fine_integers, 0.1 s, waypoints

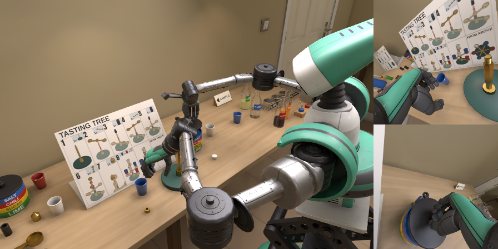R 623 -80 946, -1 0 -100, 57 -82 0, 16, tips 15 32 124, 21 63 126, 4 63 125, -12 57 122, -27 59 109. L 521 259 929, 0 0 -100, -96 -29 0, 34, tips 15 -22 124, 21 -71 125, 4 -71 125, -12 -72 122, -28 -74 109. Base. Camera 16 806 1556, 49 -71 -51, -83 -56 -3
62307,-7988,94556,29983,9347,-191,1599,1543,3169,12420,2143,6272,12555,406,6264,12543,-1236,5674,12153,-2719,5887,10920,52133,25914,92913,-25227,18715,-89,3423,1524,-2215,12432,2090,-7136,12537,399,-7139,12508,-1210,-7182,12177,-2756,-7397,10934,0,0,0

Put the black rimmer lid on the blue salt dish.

62401,-8011,93889,29973,9353,-147,200,1629,4413,12061,2023,5655,12336,434,5818,12361,-1238,5742,12155,-2708,5926,10922,52107,25890,92938,-25408,18545,-92,3511,1537,-2214,12401,2088,-7157,12541,394,-7147,12536,-1213,-7175,12180,-2731,-7439,10925,-31,90,7
